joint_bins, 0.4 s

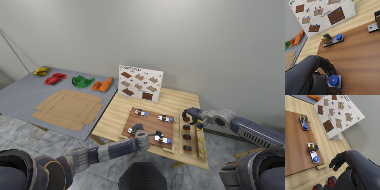R joints 88 82 -119 109 69 -28 4, 409 -308 162, 1 0 -100, 91 42 1, 42, tips 15 18 124, 24 75 125, 6 75 125, -10 40 66, -21 39 60. L joints 32 22 -106 94 -15 -88 91, 361 12 44, 0 0 -100, -97 -26 0, 37, tips 16 -21 125, 24 -73 125, 6 -74 126, -10 -40 64, -22 -39 57. Torso joints 699. Base. Head 0 49. Camera 110 -3 758, 66 0 -75, 0 -100 0

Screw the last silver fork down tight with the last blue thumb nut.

128 128 128 128 129 129 127 111 128 128 128 128 128 128 128 128 128 128 128 128 128 128 128 128 129 128 128 129 129 127 70 127 123 128 128 132 128 128 133 128 128 128 129 128 128 130 128 128 128 128 128 128
